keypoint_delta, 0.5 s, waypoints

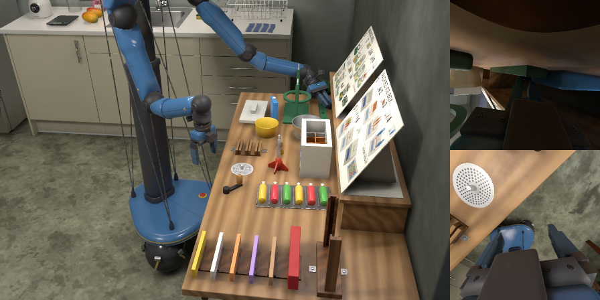R -113 987 1546, 0 100 0, -66 0 -75, 94. L 465 1027 2039, 41 43 -80, 90 -6 43, 14. Base. Camera 1063, -2 53 85, 100 3 0

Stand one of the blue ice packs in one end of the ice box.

R501500500 L500502516500503500500502500 B500500500
